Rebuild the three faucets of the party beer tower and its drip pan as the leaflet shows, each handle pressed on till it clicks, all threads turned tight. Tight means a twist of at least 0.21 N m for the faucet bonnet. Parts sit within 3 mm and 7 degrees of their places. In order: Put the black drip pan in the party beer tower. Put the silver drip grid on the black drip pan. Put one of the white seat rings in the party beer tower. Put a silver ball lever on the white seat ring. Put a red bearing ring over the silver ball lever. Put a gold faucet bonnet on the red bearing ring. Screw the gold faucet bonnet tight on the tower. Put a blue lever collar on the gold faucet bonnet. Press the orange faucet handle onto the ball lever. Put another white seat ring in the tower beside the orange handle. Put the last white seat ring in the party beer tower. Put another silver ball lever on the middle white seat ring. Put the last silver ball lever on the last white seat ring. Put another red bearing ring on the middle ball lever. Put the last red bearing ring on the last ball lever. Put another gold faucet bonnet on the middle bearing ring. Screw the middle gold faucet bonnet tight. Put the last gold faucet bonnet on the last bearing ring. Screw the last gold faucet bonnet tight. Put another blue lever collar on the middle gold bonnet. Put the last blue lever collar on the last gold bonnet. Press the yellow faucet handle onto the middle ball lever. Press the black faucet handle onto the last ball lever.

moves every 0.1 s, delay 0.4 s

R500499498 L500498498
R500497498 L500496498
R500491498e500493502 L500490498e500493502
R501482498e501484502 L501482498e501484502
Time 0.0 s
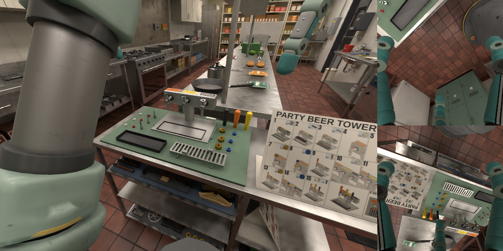C534 R549510306500600500414500552142t500418647i571541647m429541647e570480245 L446514358500600500586500448142t500582647i571459647m429459647e483483305 E531533

R501473498e499476502 L501472498e500476502
R501467498e495474503 L501466498e497473501
R500469498e496474503 L501468498e497474502
R500471498e498475503 L500471498e498474502
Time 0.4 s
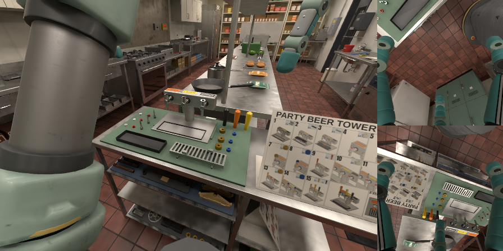C534 R549510306500600500414500552142t500418647i571541647m429541647e570480245 L446514358500600500586500448142t500582647i571459647m429459647e482484304 E531533

R500473498e501475503 L500474499e501476503
R501473498e500475503 L501473499e500475502
R501473498e501475502 L501473498e501475502
R501478498e504475502 L501477498e504476503
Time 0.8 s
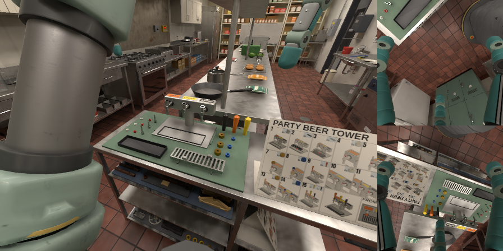C534 R549509306500600500414500552142t500418647i571541647m429541647e569481245 L446513358500600500586500448142t500582647i571459647m429459647e481484304 E531533

R500485498e506482502 L500484497e506483503
Re505491502
hold
L500499499
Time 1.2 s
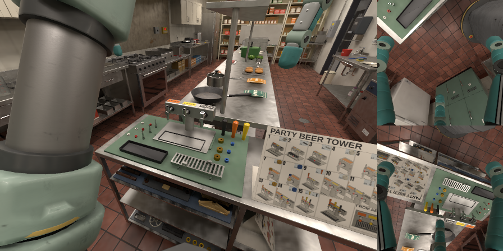C534 R550509306500600500414500552142t500418647i571541647m429541647e569481245 L446513358500600500586500448142t500582647i571459647m429459647e481484304 E531533

hold
hold
hold
B501503501
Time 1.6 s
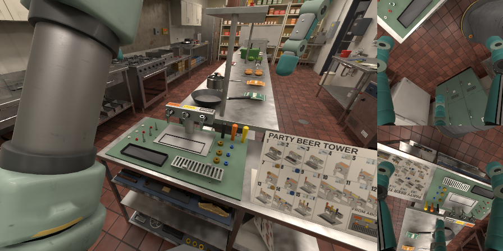C534 R549511306500600500414500552142t500418647i571541647m429541647e570480245 L446515358500600500586500448142t500582647i571459647m429459647e483483305 E531533

B505510502
B509519504
B513529507
B517538509
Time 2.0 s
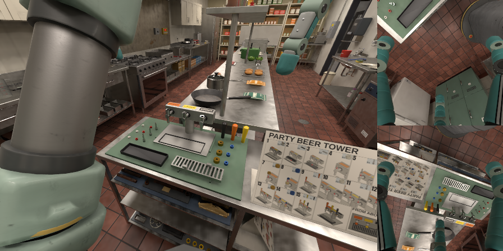C534 R549510306500600500414500552142t500418647i571541647m429541647e570480245 L446515358500600500586500448142t500582647i571459647m429459647e483483305 E531533

B521545511
B524551512
B526557514
B528561514
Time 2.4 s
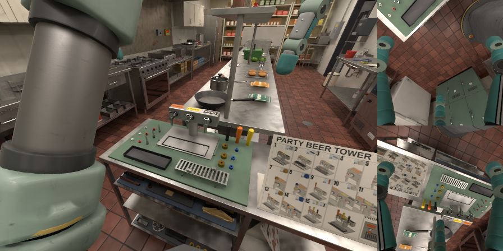C533 R549510307499600500414499552142t500418647i571541647m429541647e570480245 L446514358499600500586501448142t500582647i571459647m429459647e483484305 E531533

B529563515
B529565516
B529565516
B528563515
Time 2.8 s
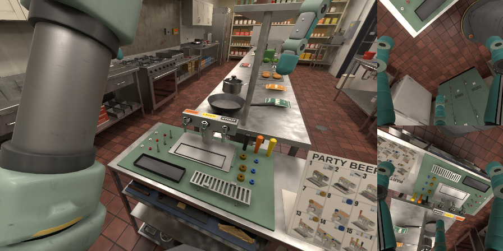C534 R549510306500600500414500552142t500418647i571541647m429541647e572480242 L446514358500600500586500448142t500582647i571459647m429459647e485483302 E531533

L500498497 B527559514
B525554513
B522548511
B519540509
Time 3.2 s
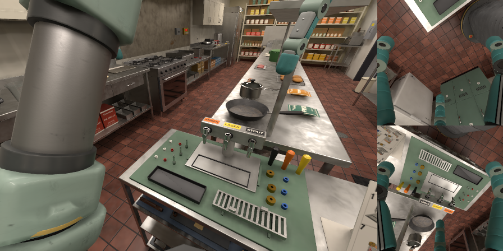C534 R549510306500600500414500552142t500418647i571541647m429541647e572480241 L446515358500600500586500448142t500582647i571459647m429459647e485483301 E531533

B515532508
B511524506
B507515504
hold
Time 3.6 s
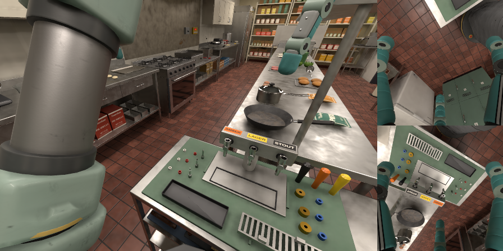C534 R550510305500600499414500552142t500418647i571541647m429541647e573479241 L446515357500600500586500448142t500582647i571459647m429459647e485483301 E531533

hold
hold
hold
hold
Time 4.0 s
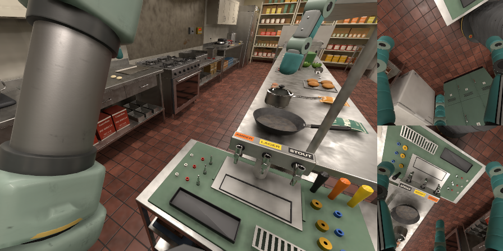C534 R550510305500600499414500552142t500418647i571541647m429541647e572479242 L446515357500600500586500448142t500582647i571459647m429459647e485483302 E531533

hold
hold
hold
hold
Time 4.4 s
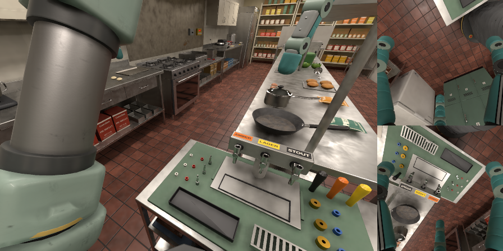C533 R550510306500600500414500552142t500418647i571541647m429541647e570480245 L446514357500600500586500448142t500582647i571459647m429459647e482483305 E531533

hold
L501499498 E488506
R500500499 E461519
E428536
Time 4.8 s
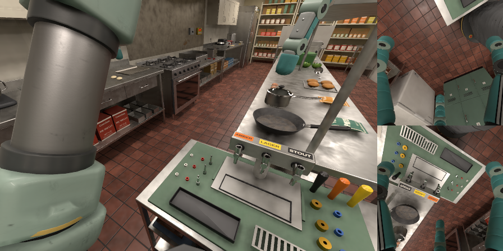C534 R549510306500600499414500552142t500418647i571541647m429541647e570480244 L446515358500600500586500448142t500582647i571459647m429459647e483483304 E531533

E402548
E395552
E411544
E443528
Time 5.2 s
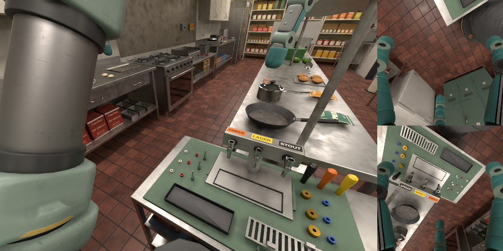C536 R543509310500600500411500545142t500418647i571541647m429541647e569479250 L436514353500600500589500455142t500582647i571459647m429459647e477482303 E527535

L501498498
hold
hold
hold
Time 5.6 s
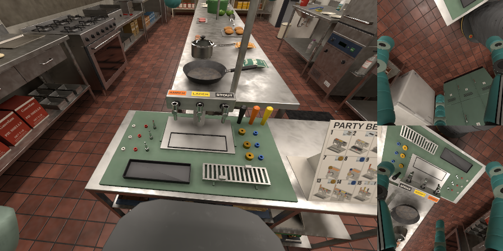C547 R509506320500600500400500506142t500418647i571541647m429541647e555475275 L393510318500600500600500494142t500582647i571459647m429459647e450478288 E504546

hold
hold
hold
L501499498
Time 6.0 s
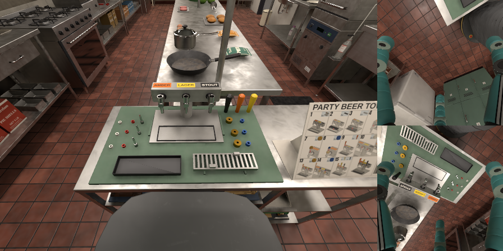C549 R503505320500600500400500500142t500418647i571541647m429541647e552474279 L387509311500600500600500500142t500582647i571459647m429459647e446478285 E500548

R501499498 L499499497499500500500
L497500495498500501500
L494502493498500502500
L491503491497500502500e497507510
L489504488496500503500e495509513
L487504486494499503500e494511514
L485504483493499504500e494511514
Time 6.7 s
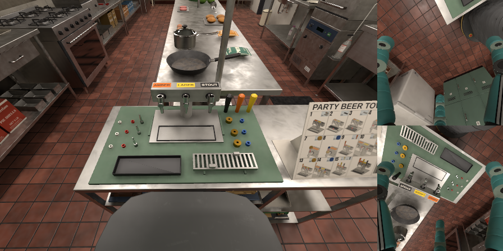C549 R503505320500600500400500500142t500418647i571541647m429541647e552474279 L386509310500600498600500500142t500582647i571459647m429459647e446478285 E500548

L483504481492499504500e493513515
L482503478492500505500e492514517
L482503475490500505500e492517519
L483501473489500506500e492518520
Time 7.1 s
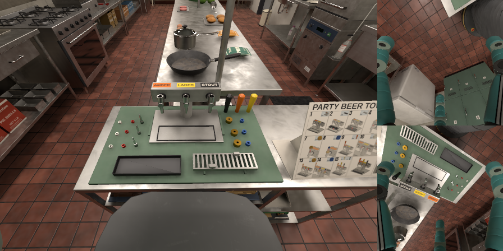C549 R503505320500600500400500500142t500418647i571541647m429541647e552474279 L382511307496600493600504500142t500582647i571459647m429459647e445480288 E500548

L484499471487500506500e491520521
L485497469486500506500e491522521
L487494467485500507500e490524522
L489490466483500507500e490526523
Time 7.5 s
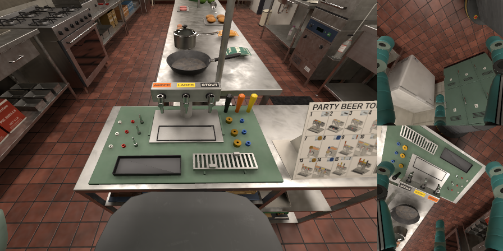C549 R503505320500600500400500500142t500418647i571541647m429541647e552474279 L375513299491598483600509500142t500582647i571459647m429459647e443484293 E500548

L493486466482500507500e490528523
L498483466480500506500e489530523
L503479468479500506500e490532523
L509475471477500506500e490534523
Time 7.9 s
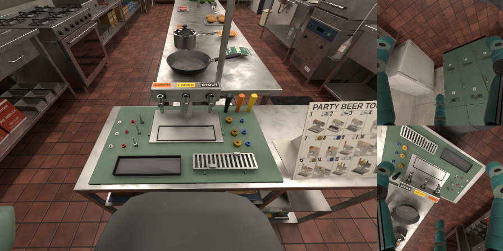C549 R503505320500600500400500500142t500418647i571541647m429541647e552474279 L369512288484593467599516498142t500582647i571459647m429459647e440491299 E500548

L514471474476499506500e490536522
L521469479475499505500e490539521
L527467484474498505500e490541520
L533466491473498504500e490543519
